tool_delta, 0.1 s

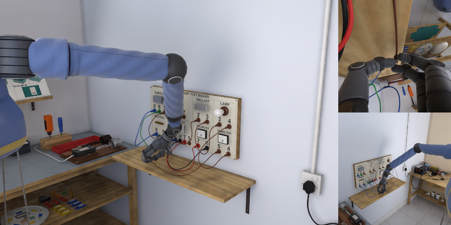R -119 715 1825, -54 79 28, -71 -25 -66, 0, tips 0 -10 159, 15 16 161, -15 3 159. Base. Camera 1577, 0 24 97, 100 1 0

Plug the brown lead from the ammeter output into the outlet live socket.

R499502482502495509501t500507496i500490495m500497498 B500500499
